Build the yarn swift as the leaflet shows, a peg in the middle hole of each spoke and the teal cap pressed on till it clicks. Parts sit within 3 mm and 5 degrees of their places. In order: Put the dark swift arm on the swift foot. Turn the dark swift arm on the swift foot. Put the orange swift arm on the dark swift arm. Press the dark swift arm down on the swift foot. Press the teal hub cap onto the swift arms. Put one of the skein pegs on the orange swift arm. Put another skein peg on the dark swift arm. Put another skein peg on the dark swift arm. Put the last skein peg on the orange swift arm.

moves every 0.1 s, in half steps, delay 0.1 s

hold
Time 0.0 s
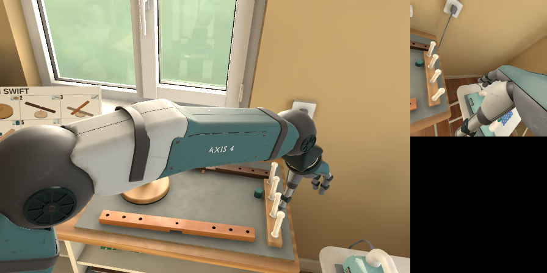C533 R564613369500600499585500552096t515488623i524605624m506606625e466551305

hold
Ri501500500
Ri502500500m501500500
Rm502500500
Rm502500500
hold
Ri501500500
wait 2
R500496500
R500490500e500490500
R500478500e500476500
R500468500e500466500
R500460500e500460500
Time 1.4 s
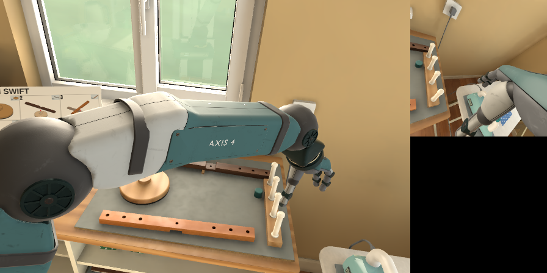C533 R564610369500600499585500552096t515488623i524605624m506606625e466548305

R500450500e500458500
R500448500e500458500
R500454500e500458500
R500460500e500458500
R500460500e500458500
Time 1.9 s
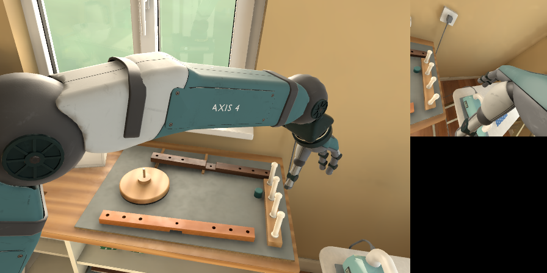C533 R564597369500600499585500552096t515488623i524605624m506606625e466537305

R500458500e500458500
R500456500e500458500
R500460500e500458500
R500460500e500458500
R500456500e500458500
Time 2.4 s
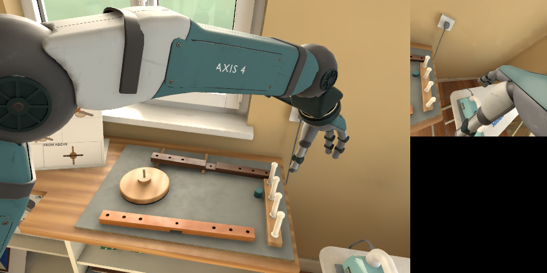C533 R564586369500600499585500552096t515488623i524605624m506606625e466526305

R500458500e500458500
R499458498e500458500
R500460500e500458500
R500458500e500458500
R500458500e500458500
